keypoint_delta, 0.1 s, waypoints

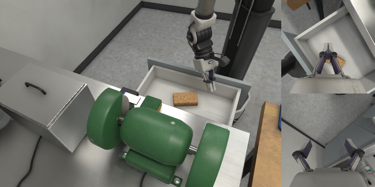R -143 343 1096, 0 100 0, 30 0 -95, 96. L 212 599 487, 24 86 -44, -88 0 -47, 0. Camera 1521, -8 78 62, 99 11 0

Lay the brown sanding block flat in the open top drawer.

R500500499501500501501500501 L491509500493502497524502523
